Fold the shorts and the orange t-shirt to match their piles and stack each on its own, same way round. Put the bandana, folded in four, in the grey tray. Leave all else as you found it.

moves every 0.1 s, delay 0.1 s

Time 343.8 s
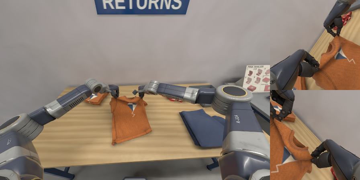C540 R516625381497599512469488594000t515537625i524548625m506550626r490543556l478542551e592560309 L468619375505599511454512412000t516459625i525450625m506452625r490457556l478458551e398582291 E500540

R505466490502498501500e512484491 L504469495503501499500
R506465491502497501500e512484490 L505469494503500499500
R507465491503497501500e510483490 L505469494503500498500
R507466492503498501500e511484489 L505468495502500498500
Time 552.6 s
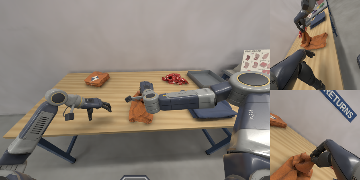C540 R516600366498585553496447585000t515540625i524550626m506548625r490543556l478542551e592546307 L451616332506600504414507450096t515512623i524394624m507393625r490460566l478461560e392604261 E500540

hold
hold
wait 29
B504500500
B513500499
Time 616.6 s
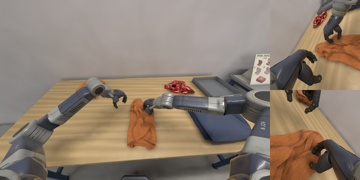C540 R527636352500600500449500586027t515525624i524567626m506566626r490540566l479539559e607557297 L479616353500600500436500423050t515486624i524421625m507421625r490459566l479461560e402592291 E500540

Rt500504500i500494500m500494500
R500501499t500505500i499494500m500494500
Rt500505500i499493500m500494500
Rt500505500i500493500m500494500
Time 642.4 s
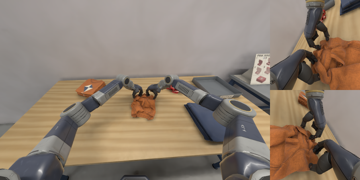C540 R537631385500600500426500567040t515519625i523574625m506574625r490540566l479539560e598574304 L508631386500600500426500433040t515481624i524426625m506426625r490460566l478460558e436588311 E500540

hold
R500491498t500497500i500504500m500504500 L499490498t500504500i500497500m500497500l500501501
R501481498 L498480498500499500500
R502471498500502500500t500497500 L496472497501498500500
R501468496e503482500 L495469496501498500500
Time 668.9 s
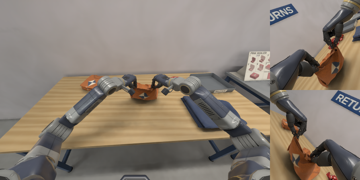C540 R535593371475588540453453575000t514541625i525551626m505553625r490543556l478542551e612592283 L502594371525588540453547425000t514458625i525450626m505447625r490457556l478458551e417600298 E500540

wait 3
R499505494499500500500 L499504494499500501500
R499511488498499499500 L499510489498501501500
R500516482497499498500 L500517483497501502500
R500520478497499497500e504507487 L500522478497501502500
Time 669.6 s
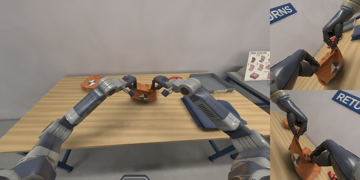C540 R535596369476589538452455575000t514541625i525551626m505553625r490543556l478542551e613593281 L502596369524589538452545425000t514458625i525450626m505447625r490457556l478458551e417601297 E500540

R499523476496498497500 L500523475496502503500
R499523475496498497500 L500523475496502503500
R499522475496498497500 L500522475496502503500e496510488
R499522476495498497500 L500522475495502503500e496509489
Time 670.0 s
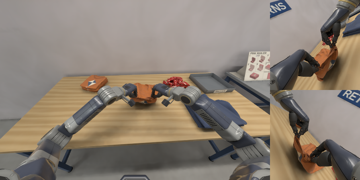C540 R535606359479592533449461576000t514541625i525551626m505553625r490543556l478542551e614598275 L502606360522592533449539424000t514458625i525450626m505447625r490457556l478458551e416607292 E500540

R499522475495499497500 L500522475495501503500e498511488
R499522475496499497500 L500522475496501503500e499512486
R500522475496498497500 L500522475496502503500e498511486
R500522475496498497500 L500522475496502503500e498511486
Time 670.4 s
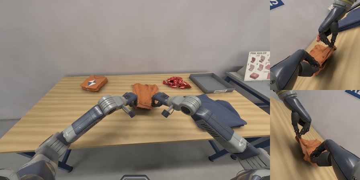C540 R535616349482595527446468578000t514541625i525551626m505553625r490543556l478542551e615602267 L502616349518595527446532422000t514458625i525450626m505447625r490457556l478458551e415612286 E500540

R499521474495498497500 L500522475495502503500
R499521474495498497500 L500521474495502503500
R499521474495498496500 L500520474495502504500
R499520475495498496500e502502487 L500520475495502504500
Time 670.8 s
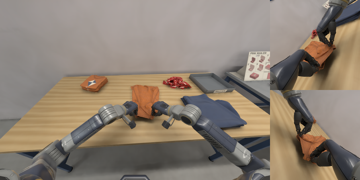C540 R535626338485597520442475578000t514541625i525551626m505552625r490543556l478542551e615606260 L503626338515597520442525422000t514458625i525450626m505447625r490457556l478458551e415617279 E500540

R499516479496499497500e502500490 L500516479496502503500
R499511485497499498500 L499511485
R500505492 L500506491499501501500
hold
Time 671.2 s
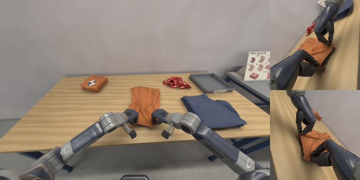C540 R535633329489598514440482578000t514541625i525551626m505552625r490543556l478542551e616607255 L502633329511598514439518423000t514458625i525450626m505447625r490457556l478458551e415620274 E500540

L500500499499500500500
hold
hold
hold
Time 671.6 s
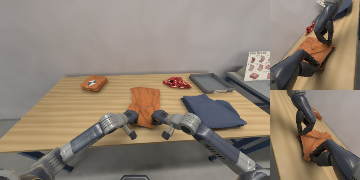C540 R535634328489599513439483578000t514541625i525551626m505552625r490543556l478542551e616607254 L503634328511599513439517422000t514458625i525450626m505447625r490457556l478458551e415621274 E500540

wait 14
R499501498t507543475i493479489m499481488 L499501498t506460476i492521489
R499503497t504529486i496488495m500490493r500499502l500499501 L499502498t504474486i496510495m500509494r500501502l500501501
R500503497t502503496i499506499m501506498r500498506l501498506 L500503497t502499497i499494499m501494499r500501503l501502505
R500502497t501485499i500515500m500515500l500499505 L500503497t501516500i500484501m501485501r500502506l501503506
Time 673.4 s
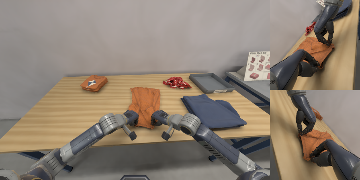C540 R535634328489599513440483578000t514541625i525552626m506554625r490542557l478541552e616607254 L502634328511599513439517422000t514458624i525449626m506446624r490458557l478459552e415621273 E500540

R500501498t501482500i499518500m500516501l500499504 Lt501519501i498484500m501484502l501501506
Rt500483501i499514499r500500502 Lt500518501i499486499l500500504
Rt500494500i499505499m500503500r500500502l500500502 Lt500507500i499495499m500497500r500500502
R499500499r500500502l501500502 Lt500501500r500500502
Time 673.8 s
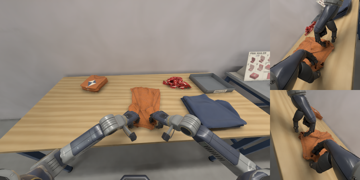C540 R535635327489599513440483578031t515524624i524570625m506570625r490541563l478540557e616607253 L503635327511598513439517423030t515476624i524431625m507430626r490459562l479461559e415621272 E500540

Rt500501500i500499500r500500502 Lr500500502
Lr500500502
Rr500499501l500499501 Lr500500502
Rr500499501
R500498499t500495500i500505500m500505500 L499498499t500504500i500495500m500495500
R501491497499500499500t500491500i500508500m500508500 L498491497500500501500t500508500i500491500m500491500
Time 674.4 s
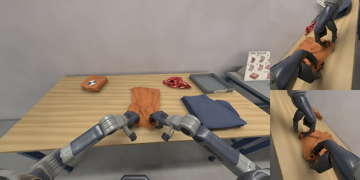C540 R535635327490599513440483578030t515524624i524569625m506569625r490540566l478539559e615608253 L503635327511599513439517422030t515476624i523431625m506431625r490460566l479461559e415621272 E500540

R502482496498500498500 L497482496498500502500
R505473496497500497500m500504500 L495473496497500503500t500505500m500496500e499483527
R508467497496500497500 L492467497496500503500e498478531
R511466501496498498500 L488466501497502502500e496477526
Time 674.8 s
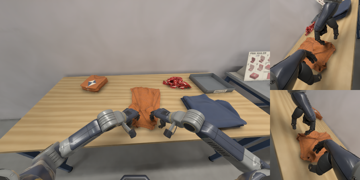C540 R537626326493599510439487578046t515516624i524577625m506577625r490540566l478539560e617604257 L501626326508599510439513422046t515484624i524422625m507422625r490460566l479461559e415618279 E500540

R515469505497497498500 L485468505497504502500
R520471511498496498500 L480471511498504502500
R524473517498495498500 L477473517498504502500
R527475522498495498500 L475476522498504502500
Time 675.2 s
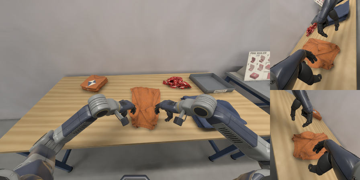C540 R544613330495600506435493576047t515516624i524577625m506578625r490540566l478539560e622593263 L493613330505600506435508425047t515484624i524422625m507422625r490460566l479461559e411608288 E500540

R527478524499496499500 L475478524498504501500
R525483525499496499500 L478483525498504501500
R523487526498495498500e500484514 L482487526499505502500
R521490528499494498500e498485517 L486491528499507502500
